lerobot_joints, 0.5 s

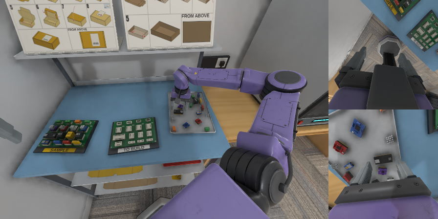R joints 137 73 35 108 72 93 -139, 461 -394 52, 0 0 -100, 66 75 0, 68. L joints 153 43 54 100 -8 -118 84, 441 210 309, 0 0 -100, 0 -100 0, 94. Torso joints 656. Base. Head -35 48. Camera 115 -46 570, 55 -39 -74, -58 -82 0
{"right_j1.pos": 137.3, "right_j2.pos": 73.1, "right_j3.pos": 34.7, "right_j4.pos": 107.7, "right_j5.pos": 71.6, "right_j6.pos": 92.6, "right_j7.pos": -139.0, "right_grip.pos": 72, "left_j1.pos": 152.6, "left_j2.pos": 43.2, "left_j3.pos": 53.7, "left_j4.pos": 100.2, "left_j5.pos": -7.7, "left_j6.pos": -117.6, "left_j7.pos": 84.3, "left_grip.pos": 100, "t1.pos": 655.6, "forward.pos": 0.0, "left.pos": 0.0, "turn_left.pos": 0.0, "pan.pos": -35.3, "tilt.pos": 47.8}

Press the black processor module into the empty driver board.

{"right_j1.pos": 133.5, "right_j2.pos": 72.6, "right_j3.pos": 34.4, "right_j4.pos": 107.5, "right_j5.pos": 72.0, "right_j6.pos": 87.7, "right_j7.pos": -136.6, "right_grip.pos": 72, "left_j1.pos": 152.6, "left_j2.pos": 43.2, "left_j3.pos": 53.7, "left_j4.pos": 100.3, "left_j5.pos": -7.7, "left_j6.pos": -117.6, "left_j7.pos": 84.3, "left_grip.pos": 100, "t1.pos": 655.6, "forward.pos": 0.0, "left.pos": 0.0, "turn_left.pos": 0.0, "pan.pos": -35.3, "tilt.pos": 47.8}
